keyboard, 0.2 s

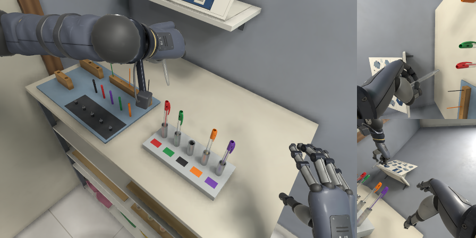R 257 372 215, -6 43 90, -3 -90 43, 96, tips 15 -12 123, 21 106 124, 4 106 125, -13 107 122, -28 104 102. L -16 286 486, -18 64 75, -94 12 -32, 0, tips 18 -36 106, 19 -53 108, 7 -44 64, -10 -42 57, -22 -42 52. Base. Camera 553, 6 72 69, 100 -8 0

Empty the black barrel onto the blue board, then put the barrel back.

L> d10 s12 i3 e5
